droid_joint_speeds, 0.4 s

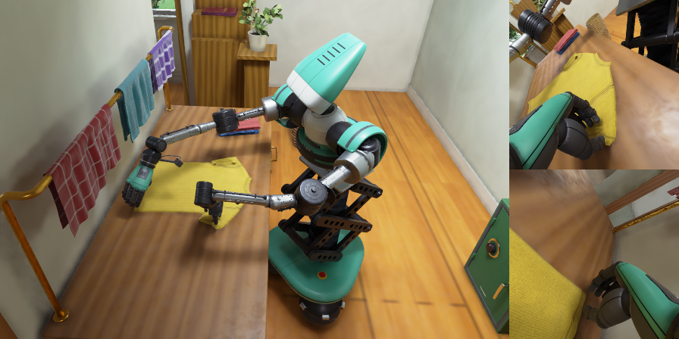R joints 94 19 -62 40 74 -53 -46, 805 -170 839, 32 -19 -93, 60 80 4, 23, tips 15 28 125, 21 65 125, 4 66 125, -12 66 122, -27 68 109. L joints 94 15 -65 49 105 -101 -91, 594 58 839, 0 -1 -100, 61 79 0, 23, tips 15 -28 124, 21 -66 125, 4 -66 125, -12 -67 121, -28 -68 110. Torso joints 137. Base. Camera 994 914 1737, -44 -68 -59, -85 53 2

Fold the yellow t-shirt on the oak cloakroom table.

[-0.05, -0.03, 0.03, -0.06, 0.03, 0.04, -0.12, 0.76, 0.000, 0.000, 0.000, 0.000, 0.000, 0.000, 0.000, 0.000, 0.000, 0.000, 0.000, 0.000, 0.000, 0.000, 0.000, -0.03, -0.06, -0.02, -0.13, -0.03, -0.03, -0.16, 0.76, 0.000, 0.000, 0.000, 0.000, 0.000, 0.000, 0.000, 0.000, 0.000, 0.000, 0.000, 0.000, 0.000, 0.000, 0.000, 0.000, 0.000, 0.000, 0.000]
